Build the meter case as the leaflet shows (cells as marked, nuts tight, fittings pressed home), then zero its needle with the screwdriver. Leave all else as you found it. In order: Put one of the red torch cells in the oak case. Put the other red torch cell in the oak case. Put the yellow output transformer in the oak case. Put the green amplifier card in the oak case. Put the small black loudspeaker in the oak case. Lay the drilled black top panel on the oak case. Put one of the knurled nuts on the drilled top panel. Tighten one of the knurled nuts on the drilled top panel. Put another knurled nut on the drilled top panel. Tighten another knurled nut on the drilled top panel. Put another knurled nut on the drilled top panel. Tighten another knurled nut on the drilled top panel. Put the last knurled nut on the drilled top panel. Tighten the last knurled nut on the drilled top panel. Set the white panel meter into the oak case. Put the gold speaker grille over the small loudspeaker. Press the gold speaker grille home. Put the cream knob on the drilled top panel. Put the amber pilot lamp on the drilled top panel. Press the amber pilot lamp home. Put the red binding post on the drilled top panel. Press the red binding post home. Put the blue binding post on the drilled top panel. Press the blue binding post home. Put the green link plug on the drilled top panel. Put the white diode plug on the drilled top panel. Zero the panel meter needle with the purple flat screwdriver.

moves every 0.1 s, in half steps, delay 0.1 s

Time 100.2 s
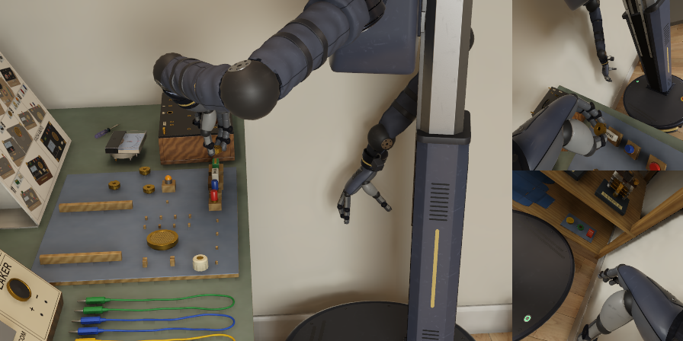C526 R569779758533594496407534513096t515488623i521606624m504606625r487607622l472604602e622661765 L476680660500600499450499413016t515468624i524437626m506436625r490457556l478459551e496618572

L508494555502462501500
L509492557501462498500
L509492557501462498500
L507494556502462501500t501482494i498508497m500509496
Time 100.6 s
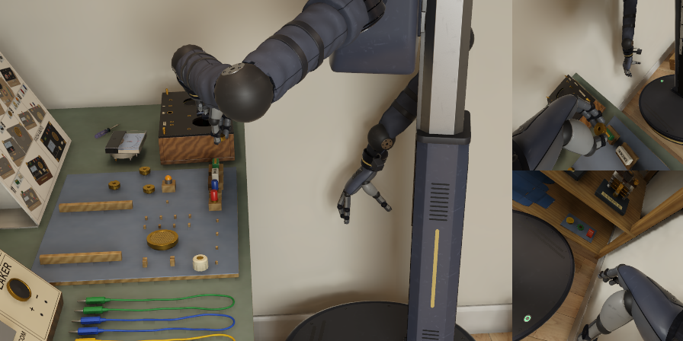C526 R569779758533594496407534513096t515488623i521606624m504606625r487607622l472604602e622661765 L478679672500600500476500403016t515468624i524438625m506436625r490457556l478459551e493620575

L507494556500462500500t502481494i498509497m500510496
L509494557500462500500t501482494i498508497m500509496
L509494557500462500500t502484495i499507498m500508497
L507494556500462500500t501485496
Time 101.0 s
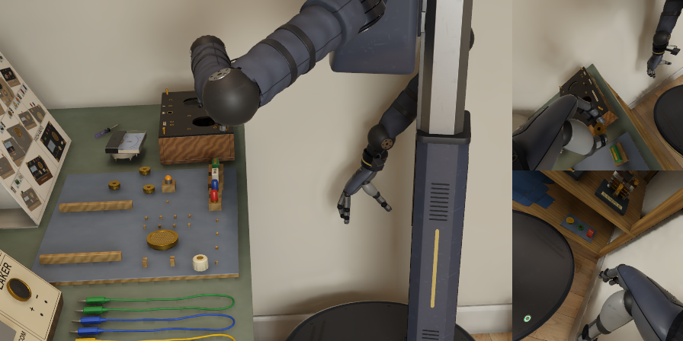C526 R569779758533594496407534513096t515488623i521606624m504606625r487607622l472604602e622661765 L479678684500600500504500400016t515468625i524438625m506436625r490457556l478459551e488624581

L507494556500462500500t502484495
L506500551502466501500t502485496
L506512538502474501500t502484495
L504516521500484500500t502485495
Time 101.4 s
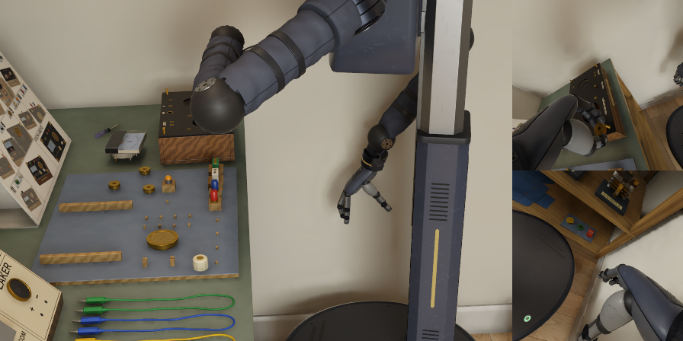C526 R569779758533594496407534513096t515488623i521606624m504606625r487607622l472604602e622661765 L481677697500600500533500406017t515469625i524438625m507436625r490457556l478459551e481634594

hold
hold
hold
hold
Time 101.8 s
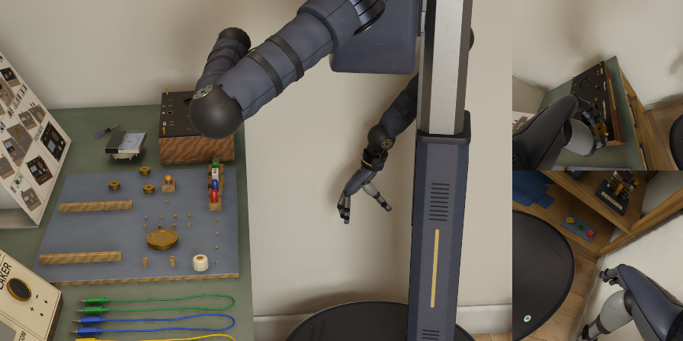C526 R569779758533594496407534513096t515488623i521606624m504606625r487607622l472604602e622661765 L481679699500600500537500407017t515469624i524438625m507436625r490457556l478459551e481636596

L498504499499500502500
L498508496
L500510497
L500508500
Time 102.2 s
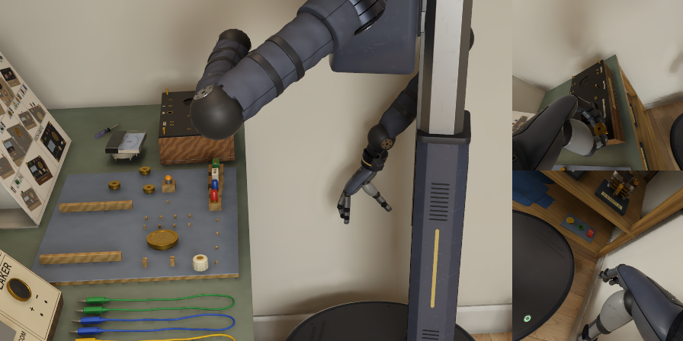C526 R569779758533594496407534513096t515488623i521606624m504606625r487607622l472604602e622661765 L481680698500600500537500407017t515469624i524438625m507436625r490457556l478459551e481636596

L500510500
L500512500
L500514500
L500512500e500498500
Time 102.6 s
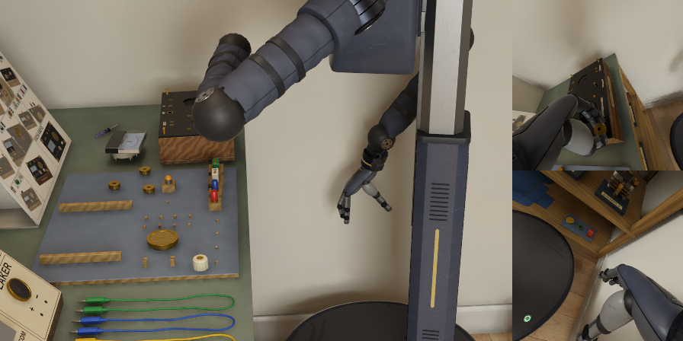C526 R569779758533594496407534513096t515488623i521606624m504606625r487607622l472604602e622661765 L481683698500600500537500407017t515469624i524438625m507436625r490457556l478459551e482637595

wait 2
Li498506498
hold
Lt502488497i499505499m500506498
Lt501496499i500502499m500502499
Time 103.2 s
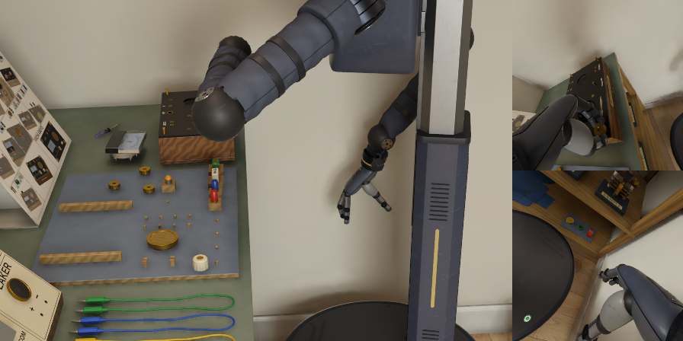C526 R569779758533594496407534513096t515488623i521606624m504606625r487607622l472604602e622661765 L481684698500600500537500407018t515470625i524437625m507436625r490457556l478459551e482637595

L500500500t500501500i501499500m500499500
Lt500502500i500498500m500498500
Lt500503500i500497500m500497500
Lt500504500i500496500m500496500
Lt500506500i500495500m500495500r500500503l500500503
Lt500504500m500497500r500501504l500501503
Lr500502507l501503504
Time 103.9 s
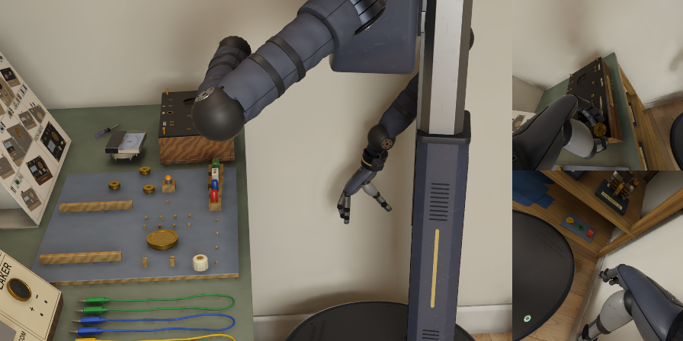C526 R569779758533594496407534513096t515488623i521606624m504606625r487607622l472604602e622661765 L481684698500600500537500407027t514474625i524433625m507431625r490457556l478459552e482637595

L501498498t501500500r500501504l501502505
L502498494r500499504l500500503
L506498489r500500502l500500503
L514498498r500500502
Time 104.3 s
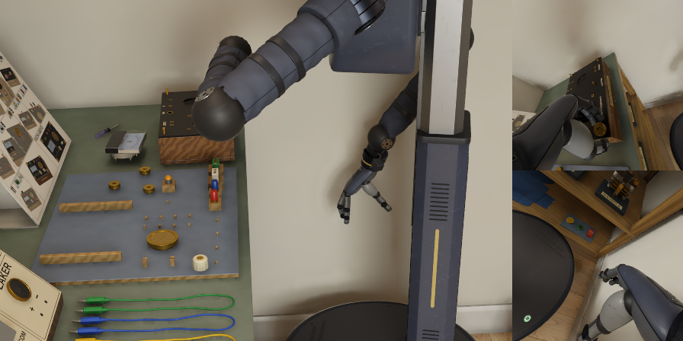C526 R569779758533594496407534513096t515488623i521606624m504606625r487607622l472604602e622660765 L481683697500600500537500407031t515476625i524431625m507430625r490458563l478461557e483636594

L522498507
L530500503r500501501l501500501
L531500493m499503499r500501501
L523500480m499503499
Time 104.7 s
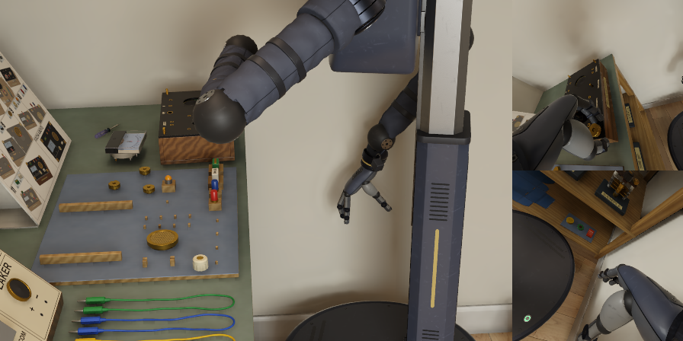C526 R569779758533594496407534513096t515488623i521606624m504606625r487607622l472604602e622661765 L485683698500600500537500407032t515476625i524430625m507428626r490459565l478461559e483638595

L514502473r500500501
L501502470m500503499
L488502470500500500500m500504499
L473500476m499504499
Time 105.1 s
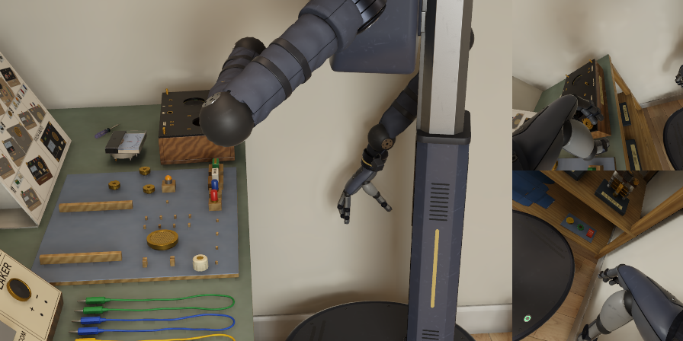C526 R569779758533594496407533513096t515488623i521606624m504606625r487607622l472604602e622661765 L489683693500600500537500407032t515476625i524430625m507428625r490460566l479461559e486637591

L462502483m498504499
L458502485
L461504488m499496502
L465504496m499494503
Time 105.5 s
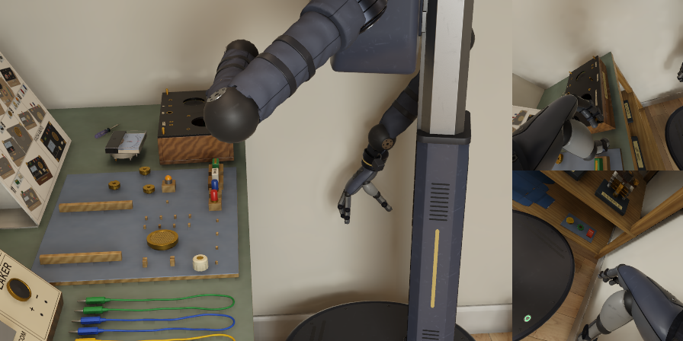C526 R570779758533594496407533513096t515488623i521606624m504606625r487607622l472604602e622660765 L484683689500600500537500407027t515476625i524431625m506437623r490459566l479461559e488633586

L464504507i499496501m500496502
L470502519i499493502
L479502530i500489502m501499500
L496502535i501486503
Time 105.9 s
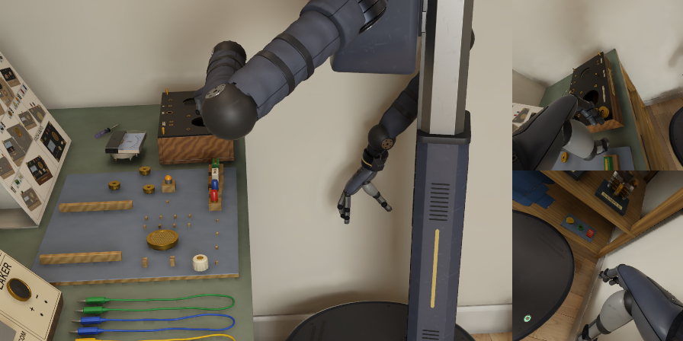C526 R569779758533594496407533513096t515488623i521606624m504606625r487607622l472604602e622661765 L478683690500600500537500407026t515476625i522439623m506431626r490459566l479461559e487632587

L513502535i502484503
L529500528i502487502
L533500516i502494500
L530500511i501503499
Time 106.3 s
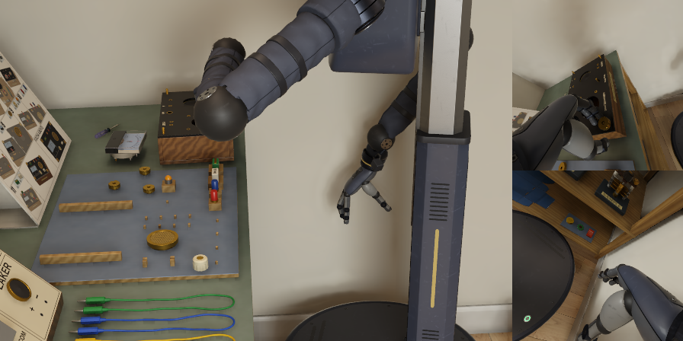C526 R569779758533594496407534513096t515488623i521606624m504606625r487607622l472604602e622661765 L479683696500600500537500407033t515476625i523425626m506430625r490459566l479461559e484636592

L529500512i500507499e493508515
L529500505
L528500494m500503499
L525500481m500502499
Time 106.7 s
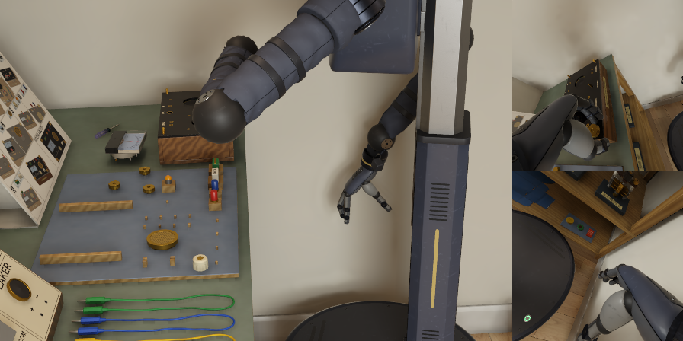C526 R569779758533594496407534513096t515488623i521606624m504606625r487607622l472604602e622660765 L485683698500600500537500407032t515476625i524429625m506429626r490459566l479461559e483638595

L514500473m500502499
L499500469
L488500473m500500501
L476500482m499501500
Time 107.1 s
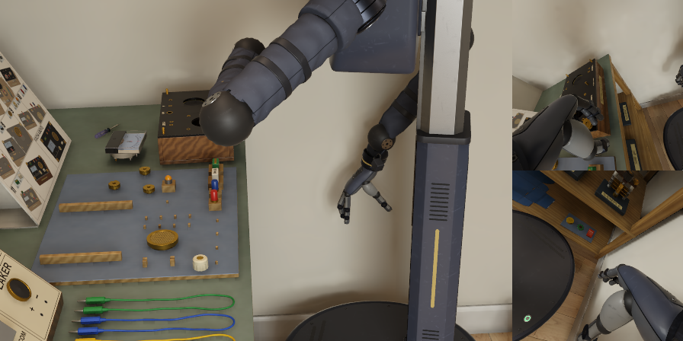C526 R569779758533594496407533513096t515488623i521606624m504606625r487607622l472604602e622660765 L489683692500600500537500407031t515476625i524430625m507430625r490459566l479461559e487636589

L465502486
L458504485
L460504486m499494502
L464504497m499492503
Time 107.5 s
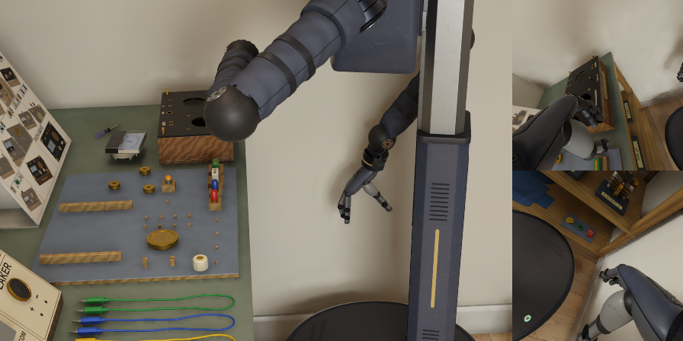C526 R570779758533594496407533513096t515488623i521606624m504606625r487607622l472604602e622660765 L484683689499600500537501407028t515476625i524430625m506436623r490459566l479461559e488633586

L464504507m499494502
L470502519i500493501m500499500
L479502530i500490502
L497502536i501487503m501502500
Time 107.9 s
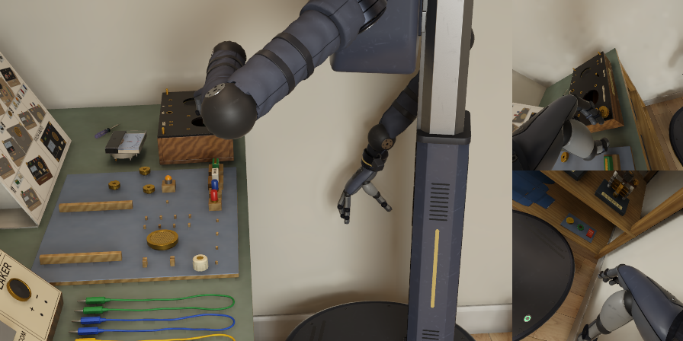C526 R569779758533594496407533513096t515488623i521606624m504606625r487607622l472604602e622660765 L478683689500600500537500407027t515476625i523439623m505428626r490459566l479461559e486632587

L513502535i502484504m501501500
L528502529i502486503
L535500517i502493501
L531498512i500503499
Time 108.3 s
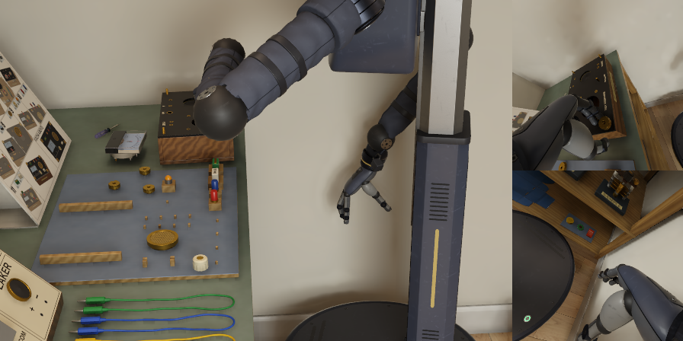C526 R569779758533594496407534513096t515488623i521606624m504606625r487607622l472604602e622660765 L479684696500600500537500407034t515476625i524425627m507430626r490459566l479461559e483635593

L527500511i500506499
L528500504i499507499m500502499
L531500493m499503499
R500500500 L525500481e509494482
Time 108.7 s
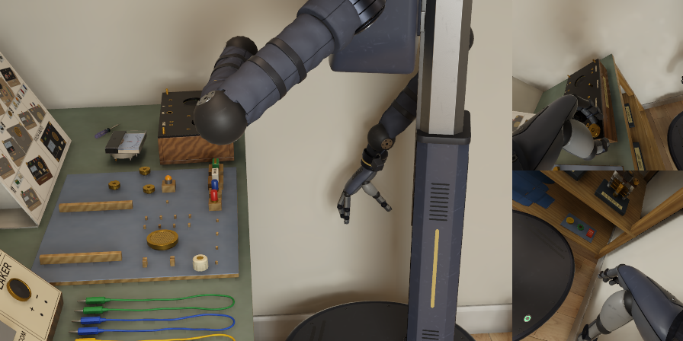C526 R569779758533594496407534513096t515488623i521606624m504606625r487607622l472604602e622660765 L486684698500600500537500407032t515476625i524429626m507429625r490459566l479461559e484639595

L514500473m499503500
L498500470m500501500
R500500500 L487502475
L475502480
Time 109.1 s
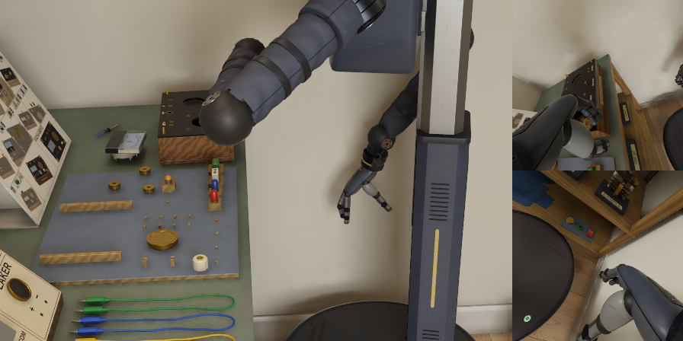C526 R569779758533594496407533513096t515488623i521606624m504606625r487607622l472604602e622660765 L489684693500600500537500407031t515476625i523430626m506430626r490459566l479461559e486637590

L464502485
L458502485
L458504485m499494502
L464506495m499492503
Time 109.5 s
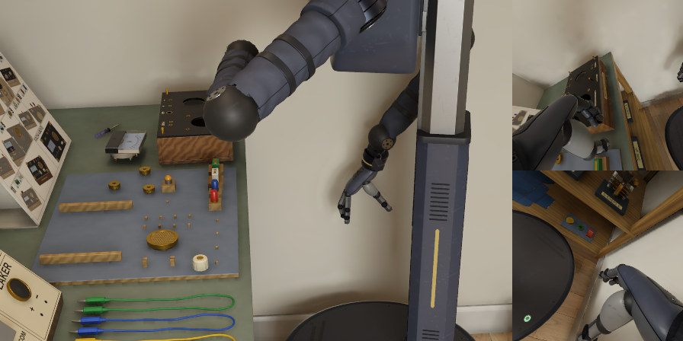C526 R570779758533594496407533513096t515488623i521606624m504606625r487607622l472604602e622660765 L484683689499600500537501407028t515476625i523430626m506436623r490459566l479461559e487633586

L464504507m500493502
L471502521i501493501m500498501
L481502531i501489502m501501500
L496502535i502485503
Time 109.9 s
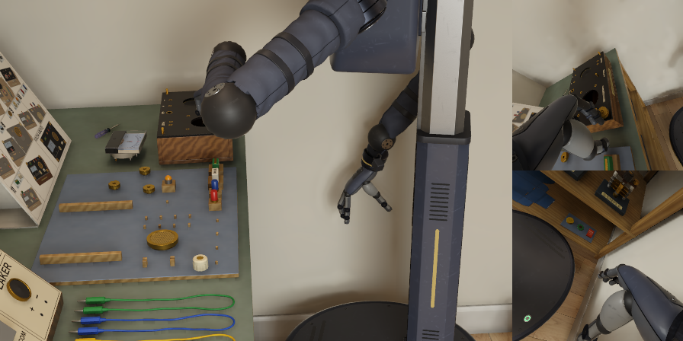C526 R569779758533594496407533513096t515488623i521606624m504606625r487607622l472604602e622660765 L477683690500600500537500407026t515476625i522441623m506428626r490459566l479461559e485632588

L512502537i503481504
L528502529i503482503
L534502519i502490501
L519500512i500501500
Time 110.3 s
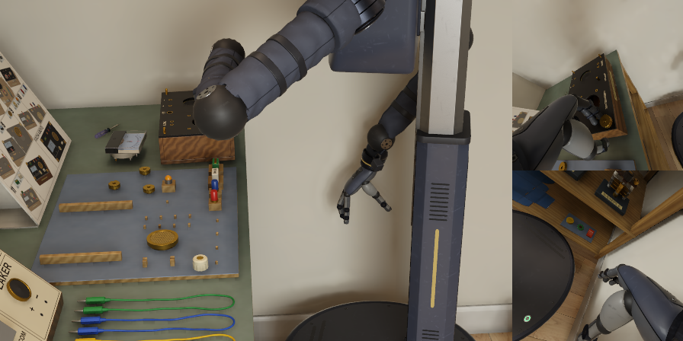C526 R569779758533594496407534513096t515488623i521606624m504606625r487607622l472604602e622660765 L480684696500600500537500407034t515476625i525423626m507430626r490459566l479461559e483636593

L501500511i499507499
L497500510i499508499m500501499
hold
Li500502500
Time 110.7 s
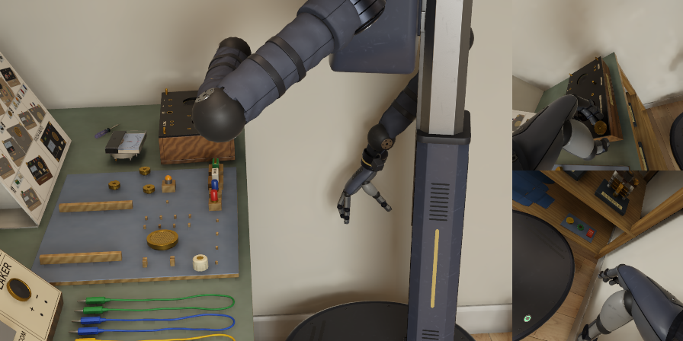C526 R569779758533594496407534513096t515488623i521606624m504606625r487607622l472604602e622660765 L481684698500600500537500407032t515476625i524429626m507430625r490459566l479461559e482637595

Li500501500
L500500497
L502500494
L508500493
